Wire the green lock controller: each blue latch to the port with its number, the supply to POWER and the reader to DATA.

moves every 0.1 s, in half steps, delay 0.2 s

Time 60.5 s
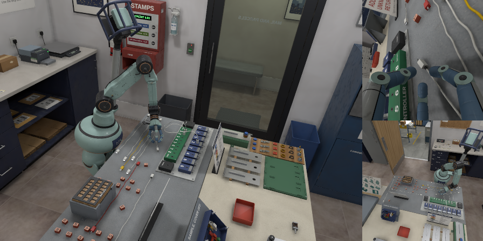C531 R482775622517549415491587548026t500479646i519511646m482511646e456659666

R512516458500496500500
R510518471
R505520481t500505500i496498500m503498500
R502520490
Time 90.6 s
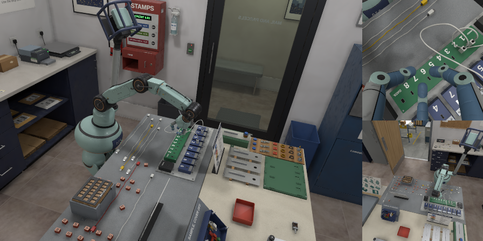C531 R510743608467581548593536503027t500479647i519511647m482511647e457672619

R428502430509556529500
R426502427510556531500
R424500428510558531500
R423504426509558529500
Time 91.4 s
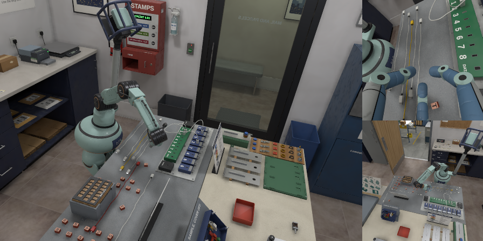C531 R480743580490563577548571449027t500479647i519511647m482511647e441673598

R420554426508552528500
R432576437508546525500
R447592456505538522500
R468592480503528516500
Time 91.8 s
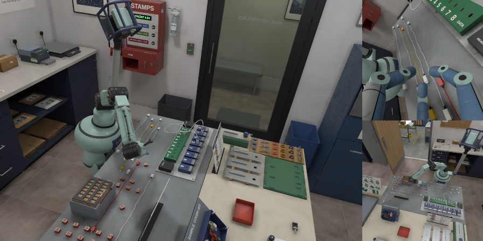C531 R461753561514557581503582442027t500479647i519511647m482511647e426681582

R486578499501516507500
R496556508500506503500
R501534507
R501516504
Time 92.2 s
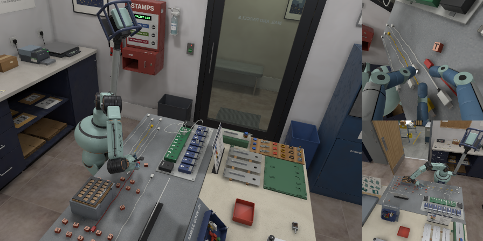C531 R455771557523556580485583446027t500479647i519511647m482511647e423688577

hold
hold
hold
R507502520500502500500
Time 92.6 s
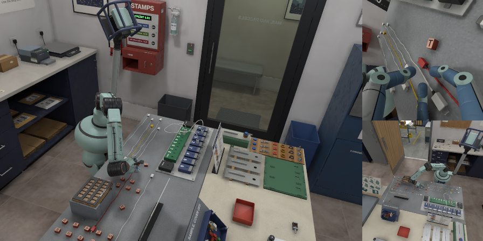C531 R455774558523556580485583446027t500479647i519511647m482511647e423689577

R512506539
R512510545
R509514539
R508518528500502500500
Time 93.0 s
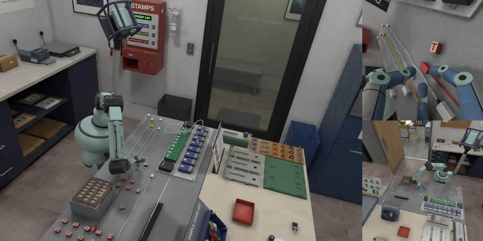C531 R457776565524556579484583446027t500479647i519511647m482511647e425685579

R505522519t500506500i495497500m505497500
R503520510i491495500
R501516504t500506500i495497500m505497500
R500512500t500506500
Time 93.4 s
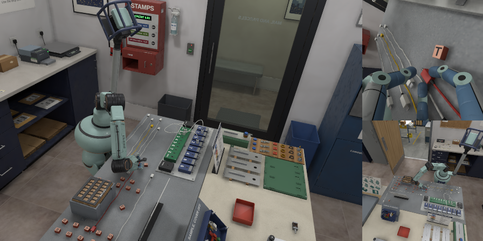C531 R459780569524556579484583446019t500483647i515509647m484509647e426685580

R500508500t500504498i494498497m506498497
R500506500t500511495i484492492m516493492
R501506502t500517490i474487483m526488484
Rt500520487i468485477m531486478
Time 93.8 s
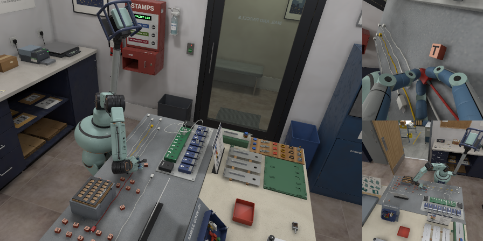C531 R458781569524556579484583446012t500488646i514506647m486505646e427686580

R500500500
R500492500t500516490
R500480500i470487478
R500468500
